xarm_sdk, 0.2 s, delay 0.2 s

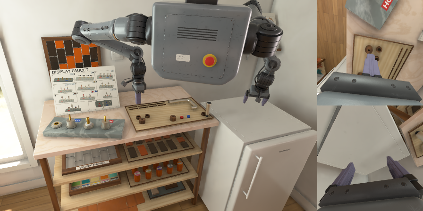R 390 -359 189, 47 0 -88, 0 100 0, 94. L 231 315 162, 0 0 -100, 84 55 0, 0. Base. Camera -861 -42 766, 86 18 -48, 23 -97 4
right.set_servo_cartesian([389.5, -358.8, 188.6, 179.9, 27.9, 179.7])
right.set_gripper_position(850)
left.set_servo_cartesian([231.4, 314.8, 161.7, 180.0, 0.3, 123.3])
left.set_gripper_position(0)
base.move(0.0, 0.0, 0.0)

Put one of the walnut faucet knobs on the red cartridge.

right.set_servo_cartesian([389.4, -358.7, 188.5, 179.8, 27.9, 179.7])
left.set_servo_cartesian([238.9, 298.9, 135.5, 180.0, 0.3, 106.6])
left.set_gripper_position(470)
base.move(-0.1, 0.1, 0.0)
